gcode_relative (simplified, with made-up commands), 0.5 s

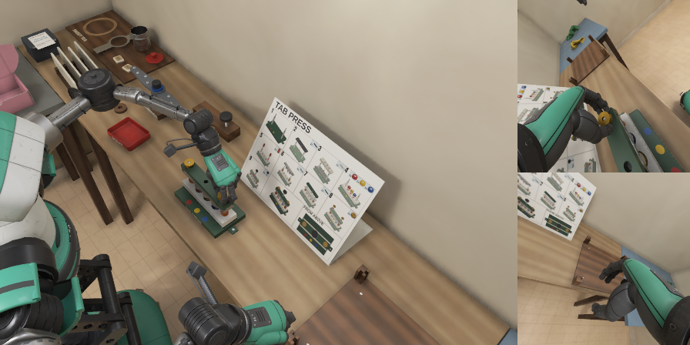R 439 -411 258, 1 0 -100, 100 -1 1, 50, tips 15 14 124, 24 79 126, 7 79 126, -10 40 66, -21 39 59. L 512 12 142, 0 1 -100, -23 97 1, 20, tips 15 -28 124, 24 -62 125, 6 -65 126, -10 -42 56, -22 -42 51. Base. Camera 313 -658 1064, 27 58 -77, 91 -42 0

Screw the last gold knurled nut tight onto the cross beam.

T1 G91 G1 X0.0 Y0.0 Z0.0 A0.0 B0.0 C0.0 S49.9
T2 G91 G1 X0.6 Y1.2 Z0.2 A0.2 B0.2 C-58.8 S5.3
T2 M100 (thumb) 0.0 6.9 2.3
T2 M100 (index) 0.4 -3.7 1.2
T2 M100 (middle) -0.1 -4.6 1.9
T2 M100 (ring) 0.3 -0.7 -0.3
